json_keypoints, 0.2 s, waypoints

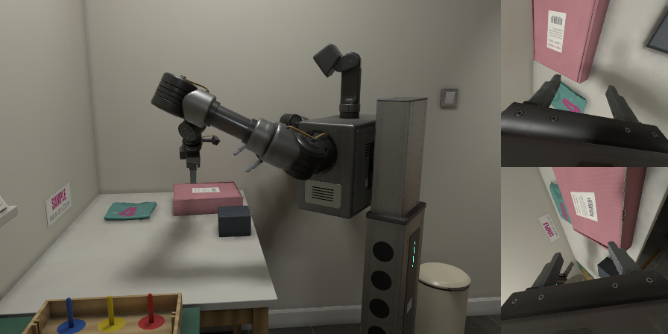R 577 -132 185, 36 76 -54, -38 -41 -83, 80. L 581 165 194, 38 -36 -85, -62 59 -52, 80. Base. Camera -487 1250 534, 58 -79 -21, -80 -59 0
{"right": {"points": [534.1, -223.0, 249.5, 596.4, -111.4, 226.0, 558.4, -152.0, 143.4]}, "left": {"points": [535.1, 208.5, 296.3, 550.0, 194.8, 167.9, 611.8, 135.9, 220.4]}, "base": [0.0, 0.0, 0.000]}

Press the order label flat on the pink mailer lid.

{"right": {"points": [533.7, -222.9, 249.5, 596.0, -111.3, 226.0, 558.0, -151.9, 143.4]}, "left": {"points": [516.2, 257.1, 312.4, 532.0, 242.9, 184.2, 593.4, 184.3, 237.3]}, "base": [-0.2, 0.0, 0.000]}
